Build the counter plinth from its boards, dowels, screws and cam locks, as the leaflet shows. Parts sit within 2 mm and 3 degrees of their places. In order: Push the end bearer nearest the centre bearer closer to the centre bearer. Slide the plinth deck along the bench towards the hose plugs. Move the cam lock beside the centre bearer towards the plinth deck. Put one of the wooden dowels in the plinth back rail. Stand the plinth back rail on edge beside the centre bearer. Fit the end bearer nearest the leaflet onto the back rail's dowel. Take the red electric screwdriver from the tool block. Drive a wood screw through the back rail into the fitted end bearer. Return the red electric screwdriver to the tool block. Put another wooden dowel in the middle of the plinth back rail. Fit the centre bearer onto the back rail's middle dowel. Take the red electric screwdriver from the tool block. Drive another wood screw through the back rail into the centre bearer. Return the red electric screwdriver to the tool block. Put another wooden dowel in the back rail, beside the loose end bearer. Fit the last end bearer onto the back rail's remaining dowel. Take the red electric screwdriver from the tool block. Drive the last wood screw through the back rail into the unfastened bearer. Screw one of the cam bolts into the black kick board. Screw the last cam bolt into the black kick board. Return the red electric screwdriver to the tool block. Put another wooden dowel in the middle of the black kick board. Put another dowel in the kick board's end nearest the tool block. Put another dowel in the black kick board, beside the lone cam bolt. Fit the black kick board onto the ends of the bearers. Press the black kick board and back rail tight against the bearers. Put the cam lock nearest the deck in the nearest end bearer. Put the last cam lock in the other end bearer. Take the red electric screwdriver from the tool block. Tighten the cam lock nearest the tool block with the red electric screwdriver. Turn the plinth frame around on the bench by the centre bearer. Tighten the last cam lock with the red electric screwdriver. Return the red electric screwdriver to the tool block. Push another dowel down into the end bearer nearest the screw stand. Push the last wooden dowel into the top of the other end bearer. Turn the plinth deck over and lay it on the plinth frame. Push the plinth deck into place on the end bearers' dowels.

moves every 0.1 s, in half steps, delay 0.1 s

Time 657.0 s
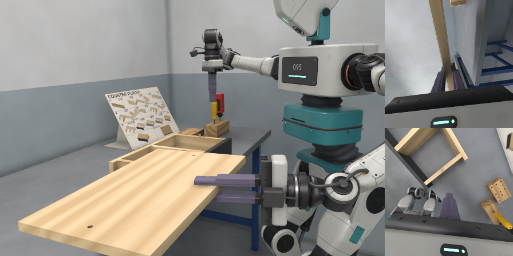C512 R521547587500600500470500595000e545504654 L500564400402502520502600500018e630530408

Le524574518
Le525584523
Le528596526
Le531608531
Le531608531
Le531608531
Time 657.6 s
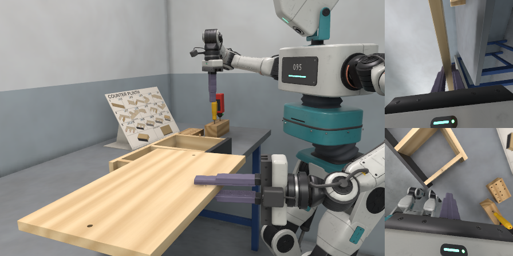C512 R521547587500600500470500595000e545504654 L500564400402502520502600500018e630530408

Le531606531
Le531606531
Le530604530
L500484500503496508500e538600530
L501480499503482503500e558658555
L509476483503466500500e568620543
L519464445500446497500e571564523
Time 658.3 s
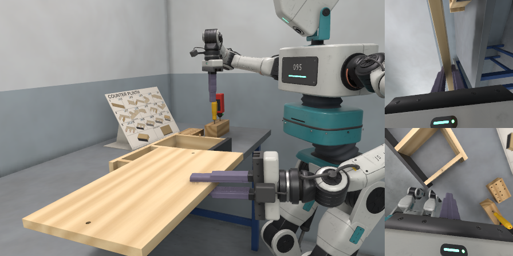C512 R521547587500600500470500595000e545504654 L497565408403506524507600501018e632536409

L523454424499436496500e561504502
L514456460499454496500e527492499
L503470506501468493500e485388470
L510480504503464477500e475334460
